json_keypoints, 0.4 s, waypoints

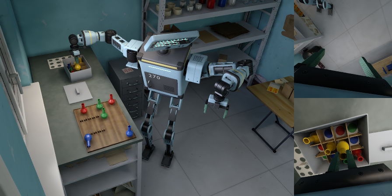R 69 -784 144, -1 0 -100, 64 77 -1, 21. L 378 456 262, 0 0 -100, 0 100 0, 110. Base. Camera 1674 485 1376, -72 -27 -64, -38 93 3
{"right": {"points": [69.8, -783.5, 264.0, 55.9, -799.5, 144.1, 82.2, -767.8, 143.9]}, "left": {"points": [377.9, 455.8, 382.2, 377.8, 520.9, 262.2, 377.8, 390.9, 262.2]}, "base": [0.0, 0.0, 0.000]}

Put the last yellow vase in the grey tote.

{"right": {"points": [70.4, -783.6, 216.1, 63.4, -791.6, 96.2, 76.2, -776.2, 96.1]}, "left": {"points": [378.0, 455.8, 381.9, 377.9, 520.8, 261.9, 377.9, 390.8, 261.9]}, "base": [0.1, 0.0, 0.000]}
